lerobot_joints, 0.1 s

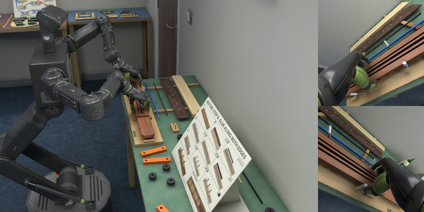R joints 93 62 -93 133 -129 76 -104, 443 -204 56, 7 0 -100, 100 1 7, 38, tips 15 11 124, 15 82 125, 6 45 63, -10 43 56, -22 42 51. L joints 113 31 -114 126 56 -75 104, 443 72 58, 7 0 -100, -100 1 -7, 37, tips 15 -11 124, 15 -82 126, 6 -45 63, -10 -43 56, -22 -42 51. Torso joints 337. Base. Camera 242 -1708 916, 17 86 -48, 98 -19 0
{"right_j1.pos": 92.8, "right_j2.pos": 61.8, "right_j3.pos": -93.2, "right_j4.pos": 132.6, "right_j5.pos": -129.2, "right_j6.pos": 76.2, "right_j7.pos": -104.1, "right_grip.pos": 39, "right_thumb_x.pos": 15.3, "right_thumb_y.pos": 10.8, "right_thumb_z.pos": 124.4, "right_index_x.pos": 14.7, "right_index_y.pos": 81.8, "right_index_z.pos": 125.4, "right_middle_x.pos": 6.3, "right_middle_y.pos": 44.9, "right_middle_z.pos": 62.6, "right_ring_x.pos": -10.0, "right_ring_y.pos": 42.6, "right_ring_z.pos": 55.9, "right_little_x.pos": -21.7, "right_little_y.pos": 41.6, "right_little_z.pos": 51.0, "left_j1.pos": 112.5, "left_j2.pos": 30.6, "left_j3.pos": -113.5, "left_j4.pos": 126.4, "left_j5.pos": 56.2, "left_j6.pos": -74.7, "left_j7.pos": 103.7, "left_grip.pos": 39, "left_thumb_x.pos": 15.3, "left_thumb_y.pos": -11.0, "left_thumb_z.pos": 124.5, "left_index_x.pos": 15.3, "left_index_y.pos": -82.0, "left_index_z.pos": 125.6, "left_middle_x.pos": 6.2, "left_middle_y.pos": -44.9, "left_middle_z.pos": 62.6, "left_ring_x.pos": -10.0, "left_ring_y.pos": -42.8, "left_ring_z.pos": 55.9, "left_little_x.pos": -22.0, "left_little_y.pos": -42.1, "left_little_z.pos": 50.9, "t1.pos": 336.5, "forward.pos": 0.0, "left.pos": 0.0, "turn_left.pos": 0.0}

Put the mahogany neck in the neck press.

{"right_j1.pos": 92.2, "right_j2.pos": 61.6, "right_j3.pos": -93.5, "right_j4.pos": 132.4, "right_j5.pos": -130.0, "right_j6.pos": 75.9, "right_j7.pos": -103.8, "right_grip.pos": 23, "right_thumb_x.pos": 17.0, "right_thumb_y.pos": 35.7, "right_thumb_z.pos": 120.5, "right_index_x.pos": 17.0, "right_index_y.pos": 57.8, "right_index_z.pos": 121.5, "right_middle_x.pos": 6.3, "right_middle_y.pos": 44.4, "right_middle_z.pos": 63.0, "right_ring_x.pos": -10.1, "right_ring_y.pos": 42.9, "right_ring_z.pos": 55.6, "right_little_x.pos": -21.3, "right_little_y.pos": 41.6, "right_little_z.pos": 51.0, "left_j1.pos": 111.9, "left_j2.pos": 30.4, "left_j3.pos": -113.8, "left_j4.pos": 126.5, "left_j5.pos": 55.3, "left_j6.pos": -74.7, "left_j7.pos": 104.1, "left_grip.pos": 23, "left_thumb_x.pos": 16.5, "left_thumb_y.pos": -36.9, "left_thumb_z.pos": 120.5, "left_index_x.pos": 17.4, "left_index_y.pos": -56.9, "left_index_z.pos": 121.6, "left_middle_x.pos": 6.2, "left_middle_y.pos": -44.1, "left_middle_z.pos": 63.2, "left_ring_x.pos": -10.1, "left_ring_y.pos": -42.4, "left_ring_z.pos": 56.1, "left_little_x.pos": -21.4, "left_little_y.pos": -41.5, "left_little_z.pos": 51.1, "t1.pos": 336.6, "forward.pos": 0.0, "left.pos": 0.0, "turn_left.pos": 0.0}
